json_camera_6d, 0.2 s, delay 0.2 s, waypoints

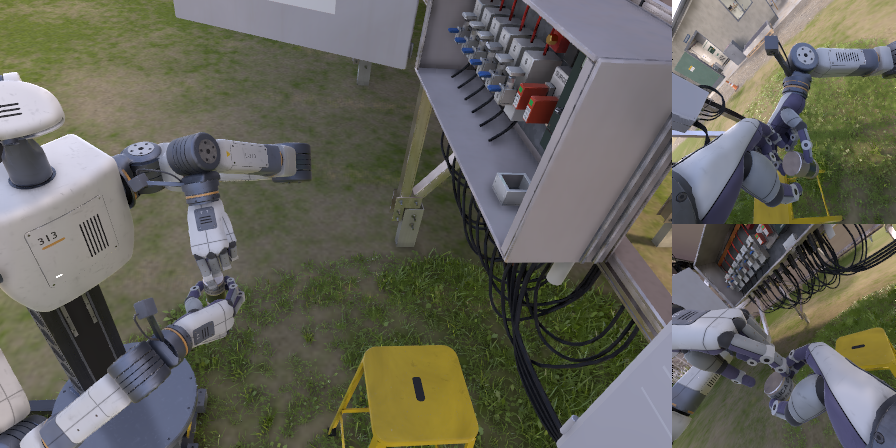R -236 120 904, -18 -46 87, 98 -5 17, 34, tips 15 22 124, 24 71 125, 6 71 125, -10 43 56, -22 42 50. L -237 89 887, 0 72 69, -29 -66 69, 38, tips 15 -10 124, 15 -83 125, 6 -44 75, -10 -40 66, -21 -39 60. Base. Camera 1796, 8 -74 -67
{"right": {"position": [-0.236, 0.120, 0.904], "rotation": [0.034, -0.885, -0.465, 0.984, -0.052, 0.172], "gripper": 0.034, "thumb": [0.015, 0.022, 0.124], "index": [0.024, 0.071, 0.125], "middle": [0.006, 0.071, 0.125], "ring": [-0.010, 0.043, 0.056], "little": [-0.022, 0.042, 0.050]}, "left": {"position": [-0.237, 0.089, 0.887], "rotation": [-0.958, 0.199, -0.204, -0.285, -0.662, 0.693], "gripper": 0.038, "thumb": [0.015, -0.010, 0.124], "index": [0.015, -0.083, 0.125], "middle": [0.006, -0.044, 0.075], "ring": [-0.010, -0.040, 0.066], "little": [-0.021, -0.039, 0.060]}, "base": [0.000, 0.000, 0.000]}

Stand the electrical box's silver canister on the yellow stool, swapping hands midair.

{"right": {"position": [-0.236, 0.120, 0.904], "rotation": [0.034, -0.884, -0.465, 0.984, -0.053, 0.172], "gripper": 0.020, "thumb": [0.016, 0.039, 0.120], "index": [0.023, 0.062, 0.123], "middle": [0.006, 0.064, 0.123], "ring": [-0.010, 0.044, 0.055], "little": [-0.021, 0.041, 0.051]}, "left": {"position": [-0.238, 0.110, 0.901], "rotation": [-0.958, 0.200, -0.204, -0.286, -0.661, 0.693], "gripper": 0.028, "thumb": [0.015, -0.018, 0.124], "index": [0.015, -0.075, 0.125], "middle": [0.006, -0.044, 0.074], "ring": [-0.010, -0.040, 0.065], "little": [-0.021, -0.039, 0.060]}, "base": [0.000, 0.000, 0.001]}
